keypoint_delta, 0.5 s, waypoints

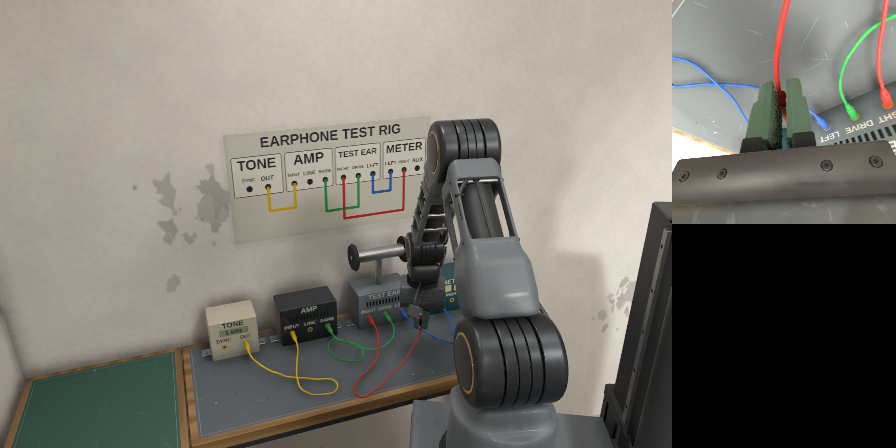R 173 655 1012, 0 100 8, -99 -1 14, 8. Base. Camera 1526, -1 38 93, 100 3 0

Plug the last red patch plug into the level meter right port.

R619517602483500507500500489 B500500500
